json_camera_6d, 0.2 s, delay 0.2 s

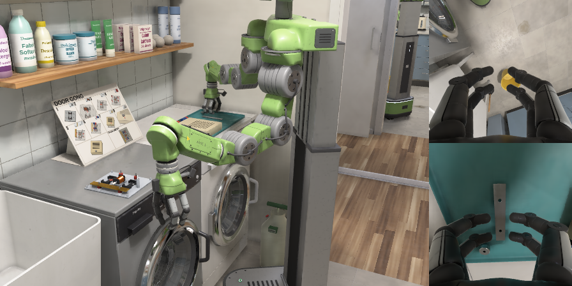R -14 -167 2509, 0 94 34, -48 30 -82, 28, tips 18 -22 130, 18 22 131, -18 22 131, -18 -22 130. L -118 217 1239, 5 96 28, 63 19 -75, 24, tips 18 20 147, 18 -20 147, -18 -20 146, -18 20 146. Base. Camera 1573, 0 -94 -34
{"right": {"position": [-0.014, -0.167, 2.509], "rotation": [0.876, 0.165, -0.453, -0.482, 0.295, -0.825], "gripper": 0.028, "thumb": [0.018, -0.022, 0.130], "index": [0.018, 0.022, 0.131], "middle": [-0.018, 0.022, 0.131], "ring": [-0.018, -0.022, 0.130]}, "left": {"position": [-0.118, 0.217, 1.239], "rotation": [0.773, -0.216, 0.597, 0.633, 0.185, -0.752], "gripper": 0.024, "thumb": [0.018, 0.020, 0.147], "index": [0.018, -0.020, 0.147], "middle": [-0.018, -0.020, 0.146], "ring": [-0.018, 0.020, 0.146]}, "base": [0.000, 0.000, 0.000]}

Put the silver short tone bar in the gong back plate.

{"right": {"position": [-0.011, -0.138, 2.516], "rotation": [0.872, 0.166, -0.460, -0.489, 0.294, -0.821], "gripper": 0.028, "thumb": [0.018, -0.022, 0.130], "index": [0.018, 0.022, 0.131], "middle": [-0.018, 0.022, 0.131], "ring": [-0.018, -0.022, 0.130]}, "left": {"position": [-0.118, 0.217, 1.239], "rotation": [0.773, -0.217, 0.597, 0.633, 0.186, -0.752], "gripper": 0.023, "thumb": [0.018, 0.020, 0.147], "index": [0.018, -0.020, 0.147], "middle": [-0.018, -0.020, 0.147], "ring": [-0.018, 0.020, 0.147]}, "base": [0.000, 0.000, 0.000]}
